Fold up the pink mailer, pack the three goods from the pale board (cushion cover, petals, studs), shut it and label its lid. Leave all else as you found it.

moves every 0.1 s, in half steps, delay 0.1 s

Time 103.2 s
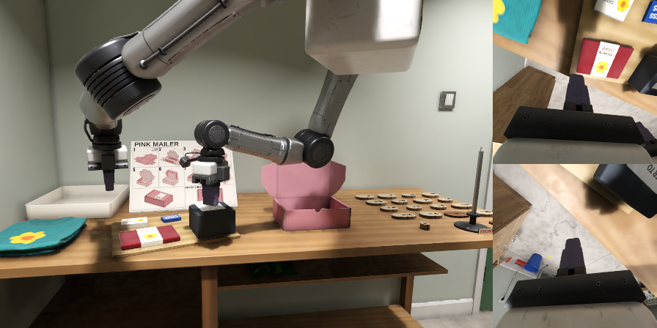C508 R473553445498600496546504589000e547519482 L404545454494599513590500543000e445482377

R458494501507516493500e412450552
R459494514510522490500e413444550
R460494528512526490500e416438550
R460494542514528491500e423434548
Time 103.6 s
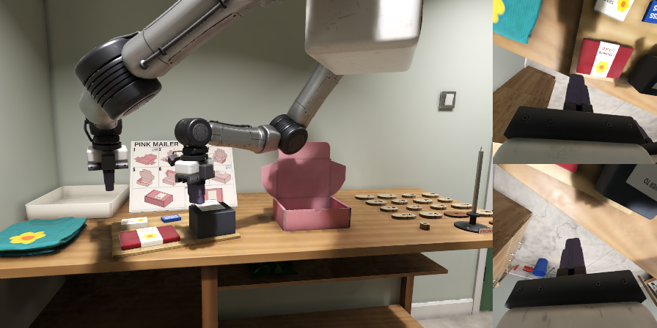C508 R465552445504600500556498583000e529510492 L404545454494599513590500543000e445482377

R462492555518530493500e429430546
R463488562520534494500e436428541
R465484566518534495500e446430537
R466482567517534497500e453434532
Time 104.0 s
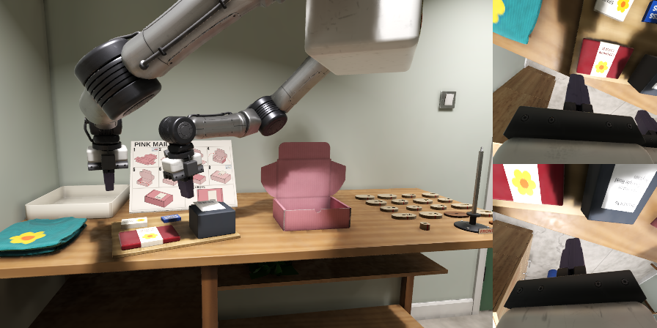C508 R456550457511599513574483565000e514495502 L404545454494599513590500543000e445482377

R469480564518532498500e461440526
R473480557517528500500e468448522
R478482549513524501500e475456518
R483486539508518500500e486466514
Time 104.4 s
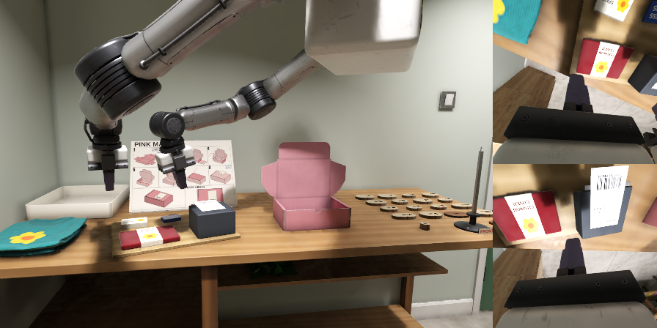C508 R450547468516597521585476547000e506483507 L404545454494599513590500543000e445482377

R489490526506512500500e490478507
hold
hold
hold
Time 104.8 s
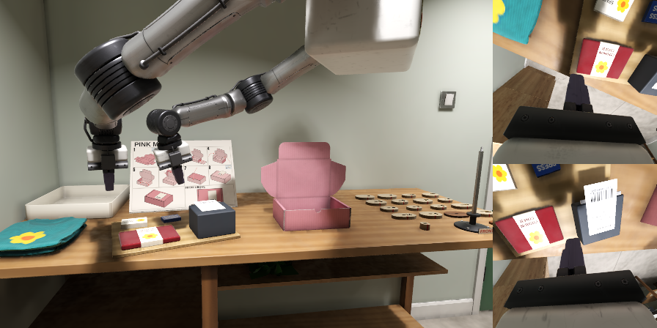C508 R448545474518596523589474537000e503478509 L404545454494599513590500543000e445482377

R500500500
hold
R500506500e500504500 L500506500e500506497
R500520500e500518500 L500518500e500520497
R500536500e500536500 L500536500e501536499
R501548499e501546499 L501550499e501546501
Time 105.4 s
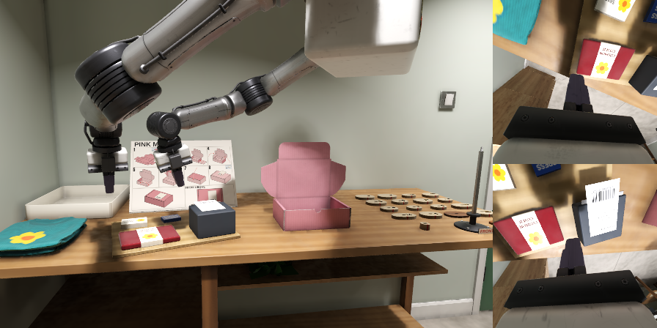C508 R448546474517596523589475538000e503479509 L404547454494599513590500543000e445484377

R501554499e501548499 L500554500e501548501
R500550500e501548499 L500550500e500548500
R499538501e500544503 L500538500e498544496
R499522501e500528506 L500522500e497530494
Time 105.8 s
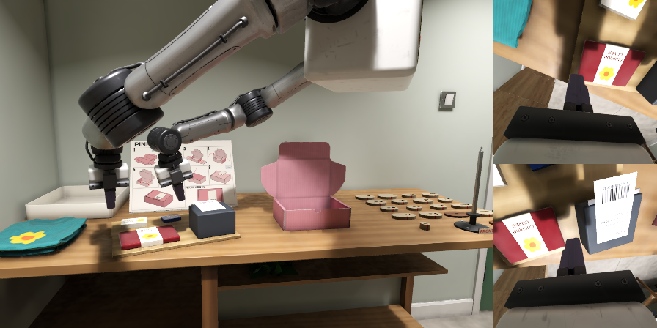C508 R448558474518596523589474538000e503489509 L404558454494599513591500543000e445493378

hold
hold
hold
hold
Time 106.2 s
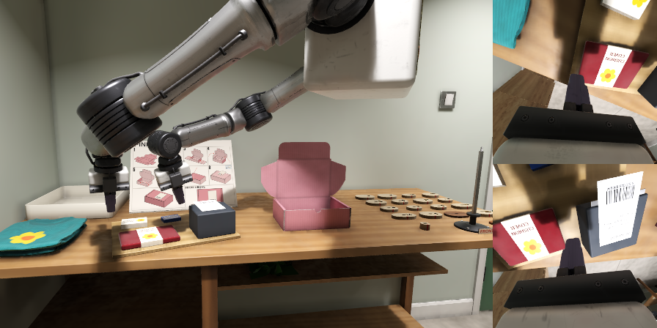C508 R448559474517596523589475538000e503493510 L404560454494599513590500543000e445497377

R501504499 L500506500
R501522499 L500522500500502500500
R501544499 L501544501
R503568500500502500500 L503568500
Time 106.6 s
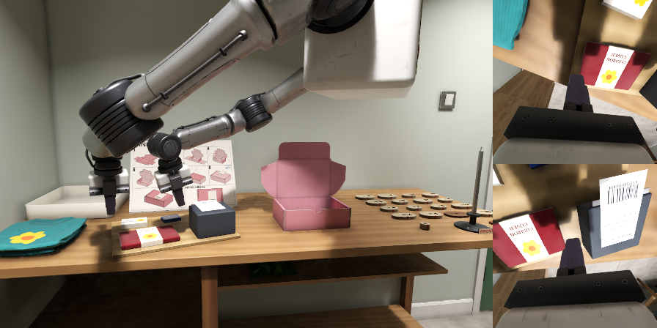C508 R448562474518596523589474538000e503494509 L404563454494599513591500542000e445498378

R503578500 L503582500
R501572499 L501574501
R500556500 L501556501
R499538499 L501536501
